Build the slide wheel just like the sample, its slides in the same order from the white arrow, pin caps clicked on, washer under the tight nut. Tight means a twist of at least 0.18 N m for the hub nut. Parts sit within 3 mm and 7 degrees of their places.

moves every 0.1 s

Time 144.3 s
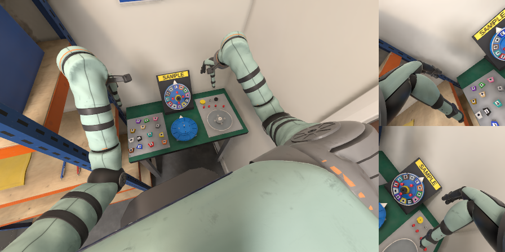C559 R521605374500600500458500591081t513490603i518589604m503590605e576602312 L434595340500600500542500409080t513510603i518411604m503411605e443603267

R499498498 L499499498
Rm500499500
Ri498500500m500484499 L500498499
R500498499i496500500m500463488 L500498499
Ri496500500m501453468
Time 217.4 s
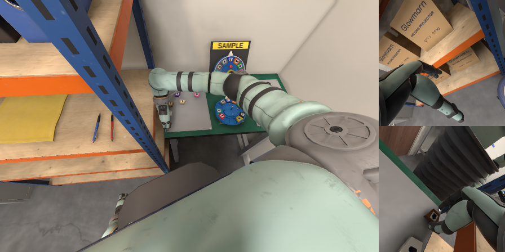C564 R480645324500600500508500400020t513516605i513562606m506536562e542584328 L430707239500600500542499409080t513510603i518411604m503410605e447612166

hold
R500500499
hold
hold
Rt500504500i500495500
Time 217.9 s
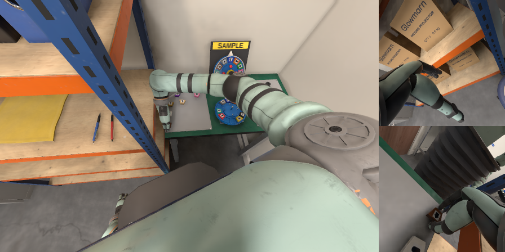C564 R480646324500600500508500400020t513517605i513562606m506536562e542585327 L430707239500600500542500409080t513510603i518411604m503410605e447612166

R501499499t500506500i500493500
Rt500506500i500493500
Rt500505500i500492500
Rt500505500i500492500
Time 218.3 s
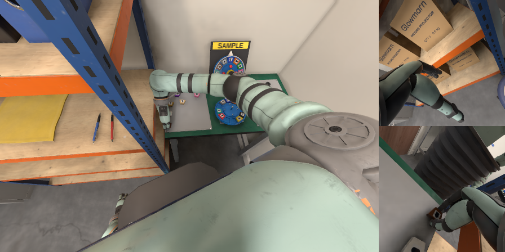C564 R480646324500600500508500400012t513522605i513557606m506536562e542585327 L430707239500600500542500409080t513510603i518411604m503410605e447612166

Rt500503499i500495498
Rt500507498i501492497m500500499
Rt501511497i502488496m500500497
R500497499500499500500t501512496
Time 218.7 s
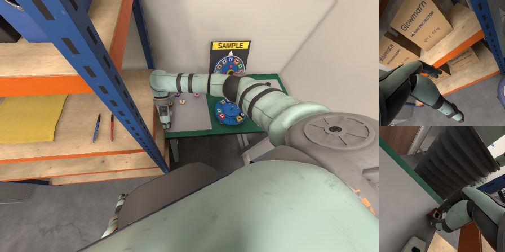C564 R480646324500600500508500400010t513522605i513554606m506536561e542585327 L430707239500600500542499409080t513510603i518411604m503410605e447612166

R501487500500497500500t501512497i502488497m500500497
R504476501500494501500m500500497
R517472507500488500500
R532474513500482500500
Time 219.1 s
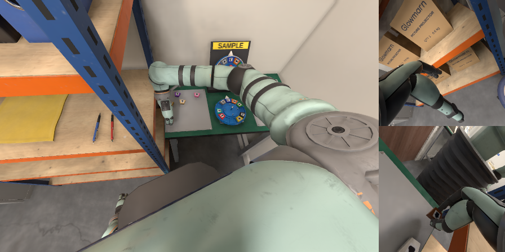C564 R485637326500600500522500402010t513523604i513554606m506536557e544580330 L430707239500600500542500409080t513510603i518411604m503410605e447612166

R543483518500478500500i501488496m500500497
R551494522500476499500
R553499523500476499500
R554499523500476499500m500500498
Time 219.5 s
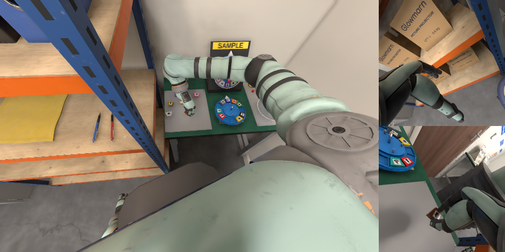C564 R504634335499600500551501414010t513522605i513554606m506536555e556573333 L429707239500600500542500409080t513510603i518411604m503410605e447612166

R555499523500476499500
R554499523500476499500
R551499522500477499500m500501499e529489497
R548500520500478499500e527487496
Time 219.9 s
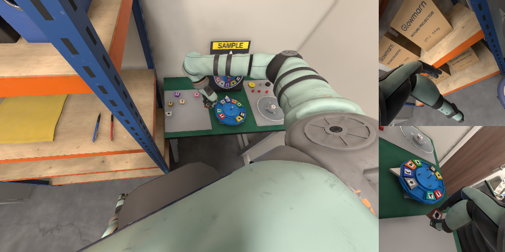C564 R530634346499600500580501440011t513522605i513554606m506537553e571569332 L429707239500600500542500409080t513510603i518411604m503410605e446612166

R540504517500481499500e523494494
R531508513500485499500
R519512507501490499500
R508513502501495499500
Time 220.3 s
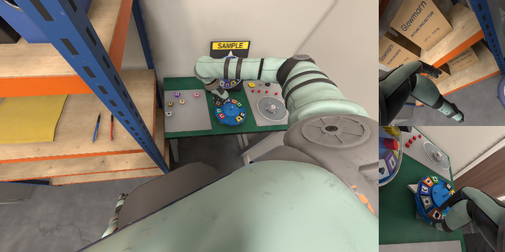C564 R541639351500600500590500457011t513522605i513554606m506537553e579570329 L429707239500600500542500409080t513510603i518411604m503410605e446612166

R502508500
R500501499501499500500
hold
hold
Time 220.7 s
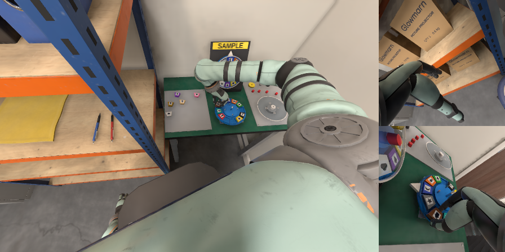C564 R542641351500600500591500459011t513522605i513554606m506537553e579572328 L429707239500600500542500409080t513510603i518411604m503410605e446612166

Rt500509498i501491498
Rt500503499i500497499
Rt500499500i500501500
R499498499t500499500i500501500
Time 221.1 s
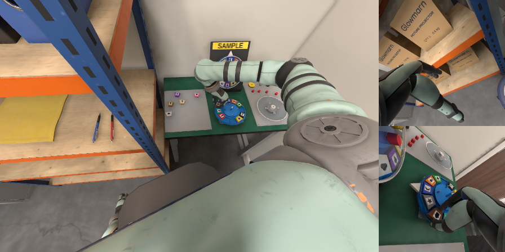C564 R542641351500600500591500459013t513521605i512555606m506537553e579572328 L429707239500600500542499409080t513510603i518411604m503410605e446612166

Rt500498500i500502500
Rt500498500i500502500
Rt500494500i500506500m500500501
Rt500496500m500499505
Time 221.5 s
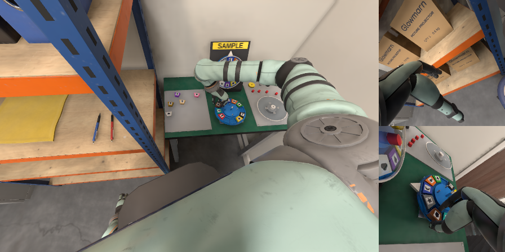C564 R541641351500600500591500459018t512517605i512560606m506537553e579572328 L429707239500600500542500409080t513510603i518411604m503410605e446612166

Rm500500505
Rm500500505
Rm499500505
hold
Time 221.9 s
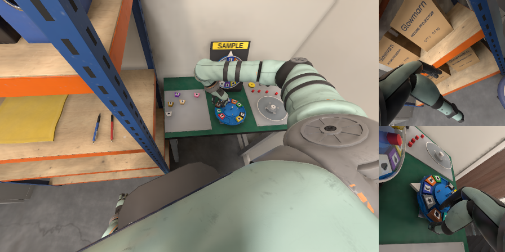C564 R541641351500600500591500459021t512516605i512562606m505537560e579572328 L429707239500600500542500409080t513510603i518411604m503410605e446612166

Rm500500502
R500497500499500498500m500500502
R500496500498500496500i500500499
R501496498497500495500
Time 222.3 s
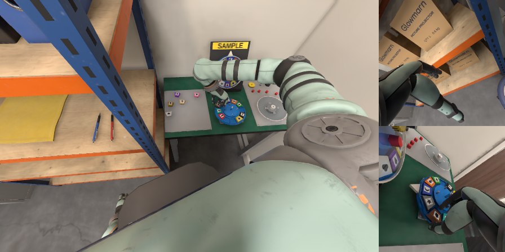C564 R542640351504600498591496459021t512516605i513562605m505536562e577571329 L429707239500600500542499409080t513510603i518411604m503410605e446612166

R503496497497500494500
R507496496498500494500e495491505
R509497495499500496500e500491503
R507498496t500501500
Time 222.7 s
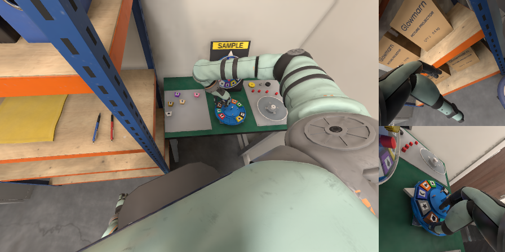C564 R545639350511599495590488459021t512516605i513562605m505537563e575567331 L429707239500600500542500409080t513510603i518411604m503410605e447612166

hold
R501495499
R499491499500500502500
R499486499502500504500
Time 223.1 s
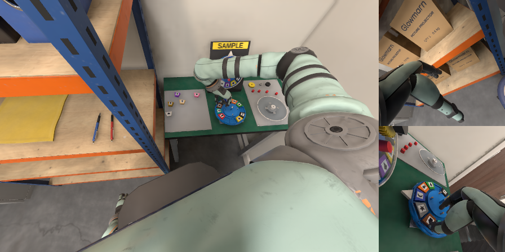C564 R545637349509600496591490459020t512517605i513562605m505537563e577566331 L429707239500600500542499409080t513510603i518411604m503410605e446612166

R500483499503500505500
R501483499503500506500
R501486499502500506500
R501492499501501504500
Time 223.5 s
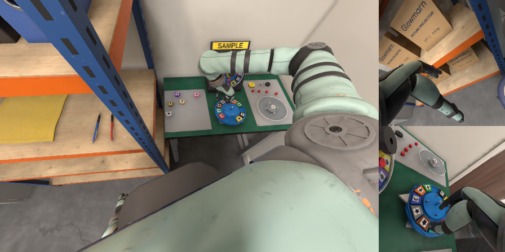C564 R545631350500600500591500459020t512517605i513562605m505537563e583562330 L429707239500600500542500409080t513510603i518411604m503410605e446612166

hold
R500499499500500500500
hold
hold
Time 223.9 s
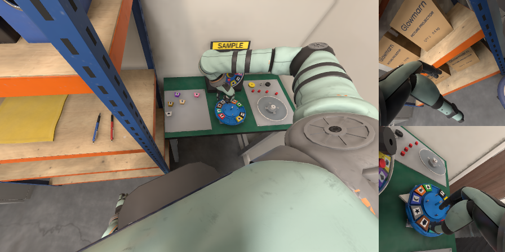C564 R545631350500600500591500458020t512517605i513562605m505537563e583561329 L429707239500600500542499409080t513510603i518411604m503410605e446612166

Re502510497
R500498499e504520493
Re503522492
Re501520493
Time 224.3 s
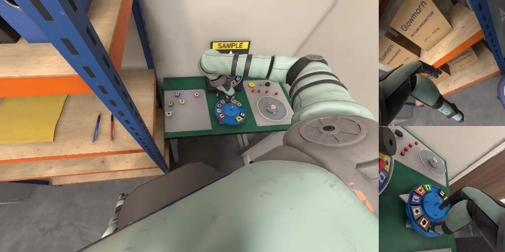C564 R545631350500600500591500458020t512517605i513562605m505537563e584568327 L429707239500600500542499409080t513510603i518411604m503410605e446612166

Re501517494
hold
hold
hold
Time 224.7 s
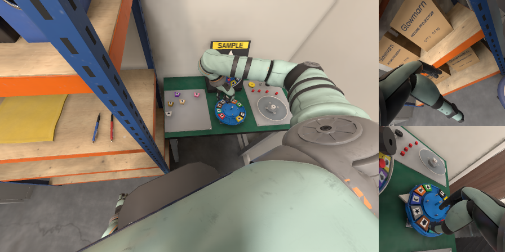C564 R545631350500600500591500458020t512517605i513562605m505537563e585572325 L429707239500600500542499409080t513510603i518411604m503410605e446612166

R491498498500504500500
R483499496500509500500
R481500495500518500500e484491510
R482499496500527500500e485488510
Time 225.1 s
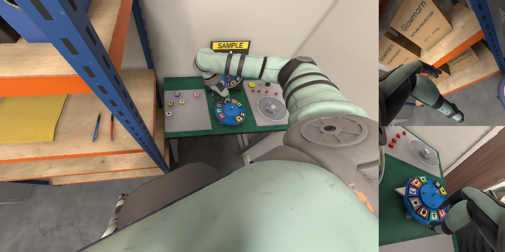C564 R538631348500600500580500440020t512517605i513562605m505537563e580571328 L429707239500600500542500409080t513510603i518411604m503410605e446612166

R482499497500532500500e488495506
R482499497500534500500
R482499496500535501500
R482499496500534501500
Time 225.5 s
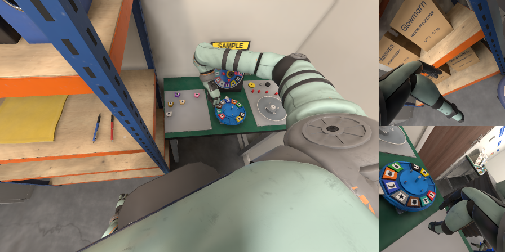C564 R530632347500600500539500408020t512517605i513562605m505537563e576570330 L429707239500600500542499409080t513510603i518411604m503410605e446612166

R482499496500534500500
R482500496500534500500
R481500497501534501500
R482499497501534501500
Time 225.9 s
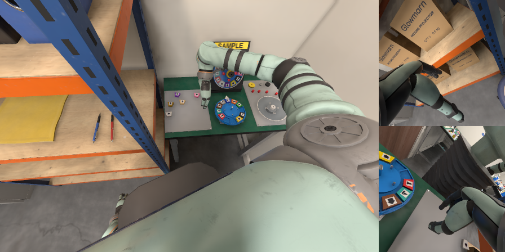C563 R521632346501600500488500401020t512517605i513562605m505537563e577572329 L429707239500600500542499409080t513510603i518411604m503410605e446612166

R483499496500534501500
R482500496500534501500
R482500496500535501500
R482499496501535501500
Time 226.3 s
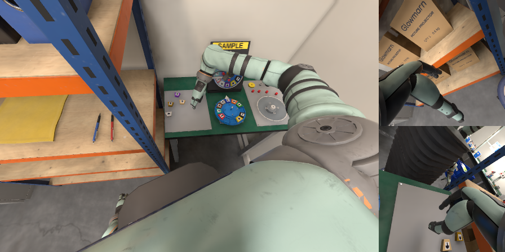C563 R513633345501600499438500421020t512517605i513562605m505537563e582574326 L429707239500600500542499409080t513510603i518411604m503410605e446612166

R482499496501534500500
R482500496500534501500
R482500496500534501500
R482499496501534501500
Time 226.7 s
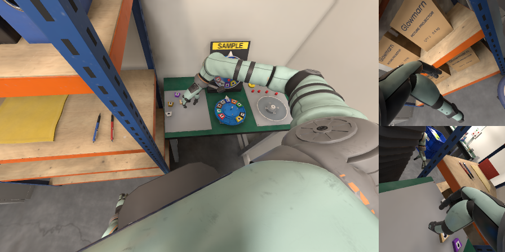C563 R505633344501600499407501463020t512517605i513562605m505537563e587576322 L429707240500600500542500409080t513510603i518411604m503410605e446612166

R482499495501534500500
R482499495501534500500
R481499495501534501500e500509496
R481499495501534501500e496517495
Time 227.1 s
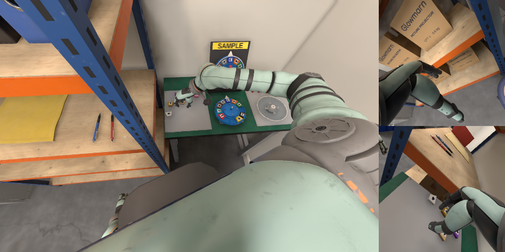C564 R497634342501600499401501515020t512517605i513562605m505537563e589577321 L429707239500600500542500409080t513510603i518411604m503410605e446612166

R481499495501534500500e490522494
R481499496501535500500
R481499496502535500500
R482500496502535500500
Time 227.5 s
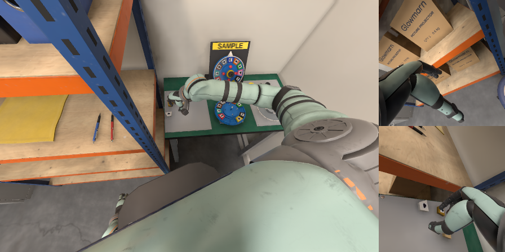C563 R488634341501600499422501563020t512517605i513562605m505537563e581588319 L429707240500600500542500409080t513510603i518411604m503410605e446612166

R482501497502535500500
R482503497502534500500
R485505497501533500500
R489508497501530499500
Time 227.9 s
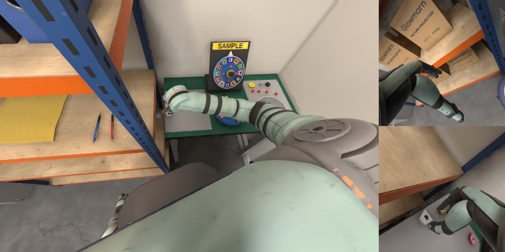C563 R481637340499600498463501593020t512517605i513562605m505537563e566602313 L429707240500600500542499409080t513510603i518411604m503410605e447612166

R494510498502521499500
R498510498502512499500
R501506498501505500500
hold
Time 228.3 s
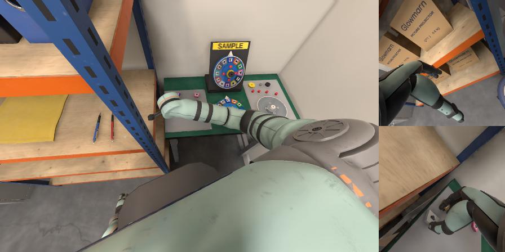C563 R480641340500600500479500598020t512517605i513562605m505537563e559607309 L429707240500600500542499409080t513510603i518411604m503410605e447612166

hold
hold
hold
R500505500
R501511500
